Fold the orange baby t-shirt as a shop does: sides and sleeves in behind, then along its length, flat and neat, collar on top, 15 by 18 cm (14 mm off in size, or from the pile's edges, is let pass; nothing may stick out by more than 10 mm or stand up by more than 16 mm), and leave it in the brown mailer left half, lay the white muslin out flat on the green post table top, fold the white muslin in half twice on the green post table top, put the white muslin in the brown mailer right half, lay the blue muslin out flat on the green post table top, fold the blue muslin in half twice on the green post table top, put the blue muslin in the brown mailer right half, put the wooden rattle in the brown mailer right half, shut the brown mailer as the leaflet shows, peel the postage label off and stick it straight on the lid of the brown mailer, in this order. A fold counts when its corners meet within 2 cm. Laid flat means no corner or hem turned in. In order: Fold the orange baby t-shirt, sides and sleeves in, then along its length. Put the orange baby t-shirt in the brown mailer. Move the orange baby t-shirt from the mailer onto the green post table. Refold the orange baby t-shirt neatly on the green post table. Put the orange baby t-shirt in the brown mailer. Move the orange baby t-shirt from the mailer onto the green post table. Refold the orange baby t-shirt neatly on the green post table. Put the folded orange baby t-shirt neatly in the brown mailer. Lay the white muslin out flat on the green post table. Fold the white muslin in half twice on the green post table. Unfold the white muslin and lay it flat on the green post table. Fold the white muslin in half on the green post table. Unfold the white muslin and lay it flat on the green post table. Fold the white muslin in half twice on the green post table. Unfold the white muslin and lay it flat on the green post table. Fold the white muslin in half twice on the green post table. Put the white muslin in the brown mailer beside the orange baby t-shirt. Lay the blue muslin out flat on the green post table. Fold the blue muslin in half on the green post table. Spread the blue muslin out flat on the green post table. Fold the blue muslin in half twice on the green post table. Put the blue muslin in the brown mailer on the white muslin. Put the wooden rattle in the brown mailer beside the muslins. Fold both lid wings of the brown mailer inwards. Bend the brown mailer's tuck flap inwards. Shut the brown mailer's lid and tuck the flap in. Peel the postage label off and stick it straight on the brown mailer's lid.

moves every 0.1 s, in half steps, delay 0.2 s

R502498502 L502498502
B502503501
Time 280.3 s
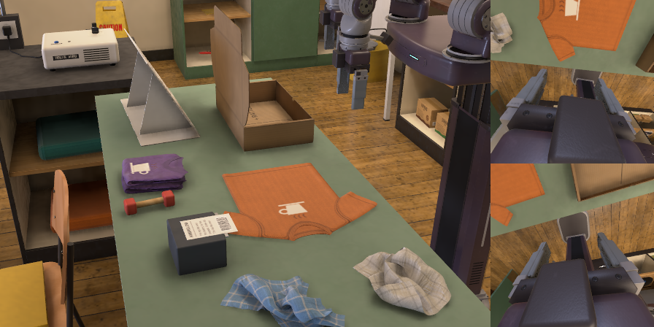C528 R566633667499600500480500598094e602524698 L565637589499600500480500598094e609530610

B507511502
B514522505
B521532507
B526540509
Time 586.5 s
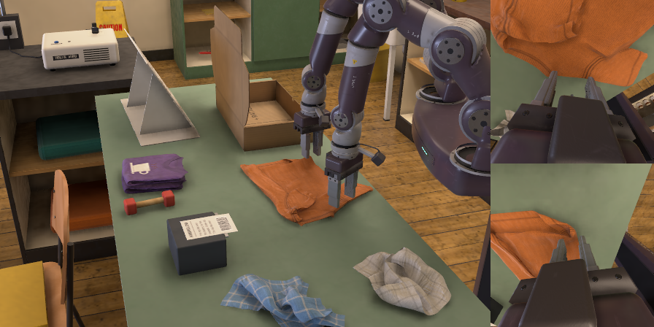C528 R548698634500600500590500543027e576576632 L562701576500600500569500572056e578577566

L502522498
L502510500
hold
L502498500
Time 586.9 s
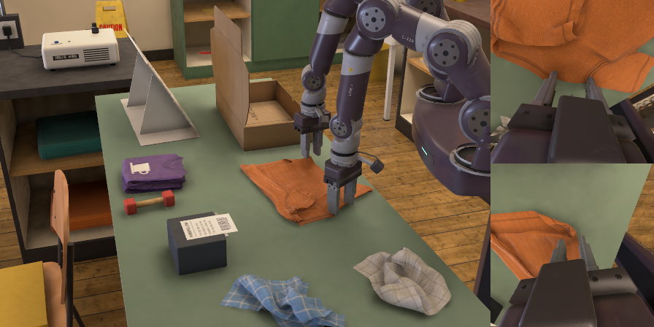C528 R548698635500600500590500543027e576576632 L562705576500600500569500572056e576581568

L502486498
L507472503
L524474522
L542488539
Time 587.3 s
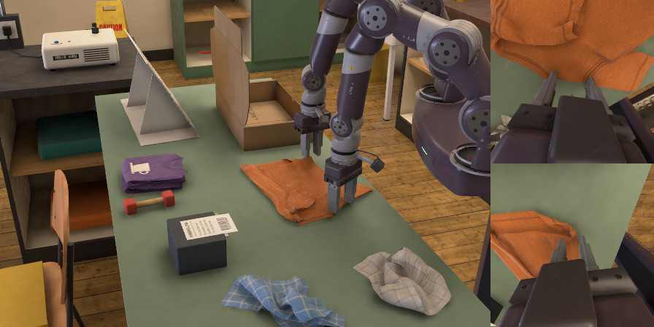C528 R548698635500600500590500543027e576576632 L562702576500600500569500572056e577578567

L532510529
L512526510
L502522500
L500512498500500500500
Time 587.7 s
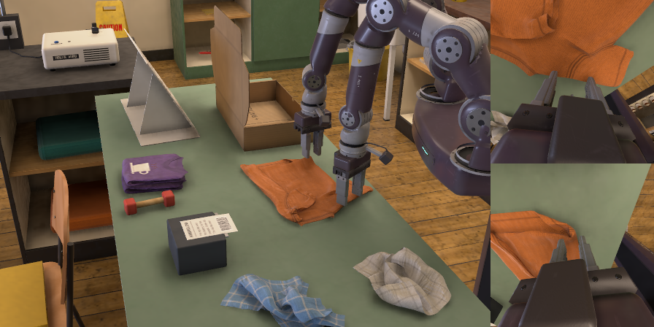C528 R549698635500600500590500543027e576576632 L568704582500600499569500572056e581579572

hold
L504496499
L502486500
L502472502
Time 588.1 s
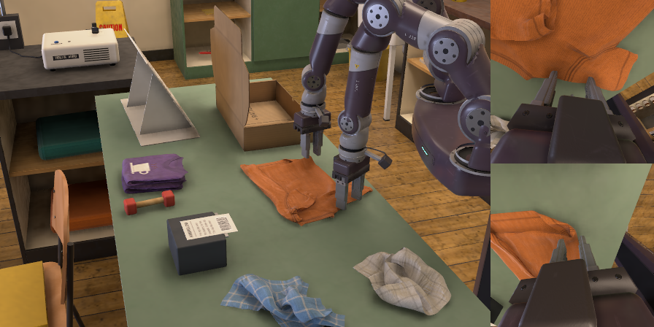C528 R548698635500600500590500543027e576576632 L568705582500600499569500572056e580581573

L514474512
L525486526
L530494531
L528500529
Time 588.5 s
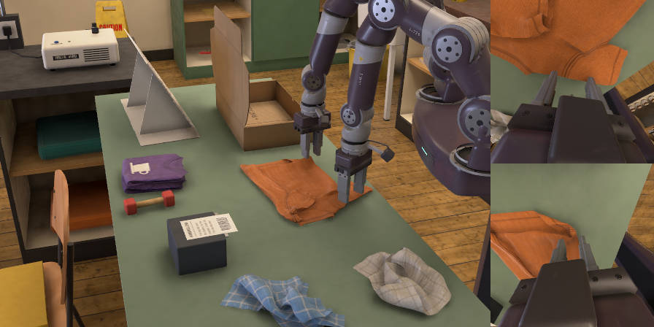C528 R548698634500600500590500543027e576576632 L571701585500600499569500572056e584577574

L517516517
L507528505
L502522498
L502510498
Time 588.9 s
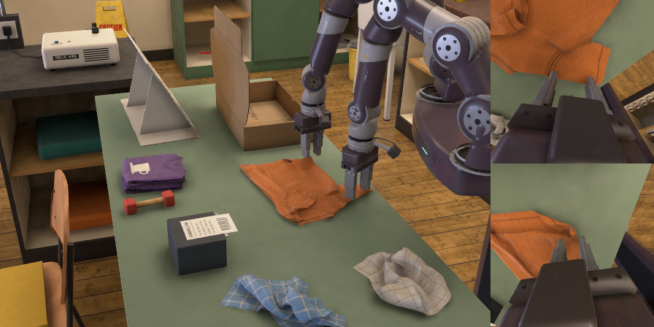C528 R548698635500600500590500543027e576576632 L574704590500600499569500572056e586580578

hold
hold
hold
L502490500500500500497
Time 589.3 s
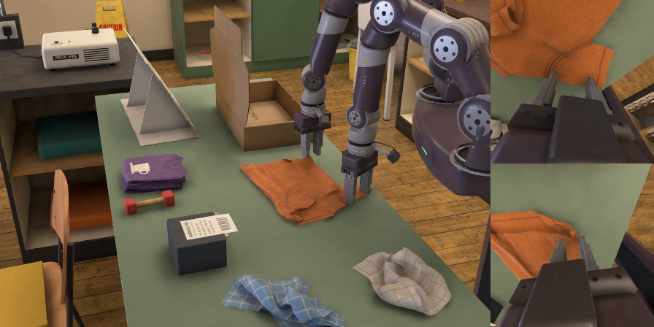C528 R548698635500600500590500543027e576576632 L574705589500600500569500572056e585581579

L504476501500500498490
L507468503500504498500
L509468506502508498495
L517474515501514496500
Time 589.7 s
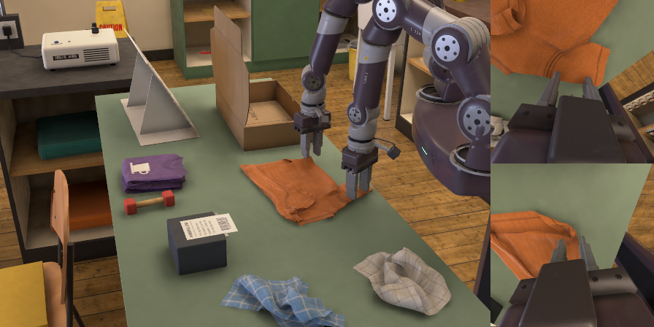C528 R548698635500600500590500543027e576576632 L575701590501600500570499571046e587577577

L525478524501520496494
L530484529501522496500
L530488529502522498497
L524490522502518498500
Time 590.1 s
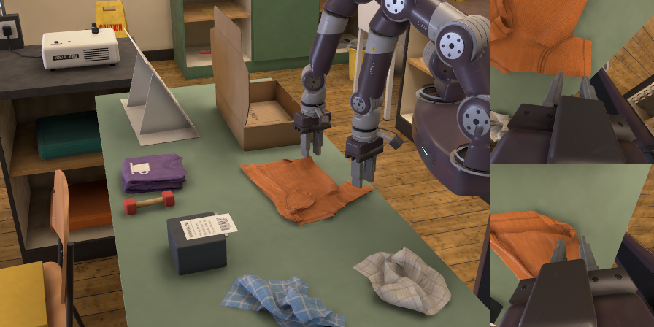C528 R548698635500600500590500543027e576576632 L580696595504600500579497561035e592574578

L517492515502512498500
L509496506
L504498501
hold
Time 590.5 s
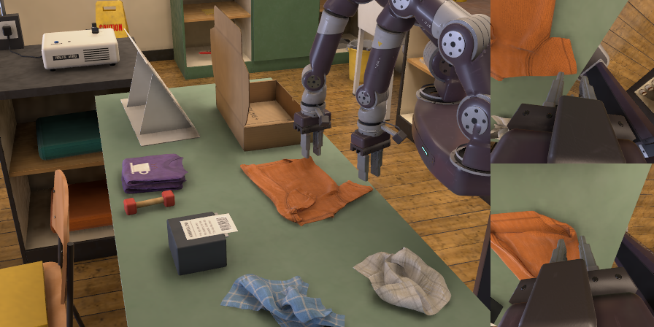C528 R548698635500600500590500543027e576576632 L584695599505600500585496553032e595573579

hold
R495498495500500502507 L490496488500504500507
R488496490500500502517 L476494478500506502519
R483494487 L463490468501506504500
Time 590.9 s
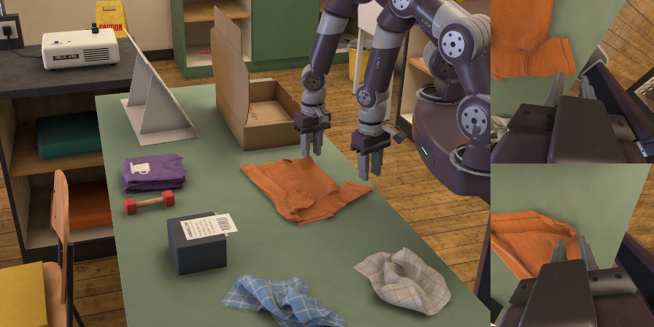C528 R548698634500600500590500543034e576576632 L583695598505600500585495552039e594573579

R479494486500500500513 L454488462499506504515
R475494484 L447488457499508504500
R472494481500500500509 L440490454499510506509
R466496480 L436496451499508504500
